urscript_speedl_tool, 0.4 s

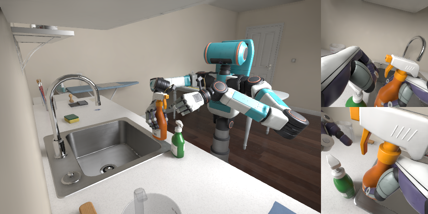R 0 322 734, 33 87 -37, -75 0 -67, 42, tips 16 16 122, 20 71 123, 3 73 123, -13 73 119, -27 73 108. L 46 225 695, -81 54 23, 43 26 87, 0, tips 22 -45 80, 18 -48 119, 6 -36 87, -9 -31 78, -20 -32 71. Camera 1355, 0 30 95, 100 0 0

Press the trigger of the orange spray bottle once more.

speedl(in_tool([0.000, 0.000, 0.000, 0.00, 0.00, 0.00]), a=5) # right
rq_move(182) # right
set_thumb([0.000, 0.000, 0.000]) # right
set_index([0.000, 0.000, 0.000]) # right
set_middle([0.000, 0.000, 0.000]) # right
set_ring([0.000, 0.000, 0.000]) # right
set_little([0.000, 0.000, 0.000]) # right
speedl(in_tool([0.060, 0.040, 0.078, 0.00, 0.00, 0.00]), a=5) # left
rq_move(255) # left
set_thumb([0.000, 0.000, 0.000]) # left
set_index([-0.001, -0.005, 0.002]) # left
set_middle([0.000, 0.000, 0.000]) # left
set_ring([0.000, 0.000, 0.000]) # left
set_little([0.000, 0.000, 0.000]) # left
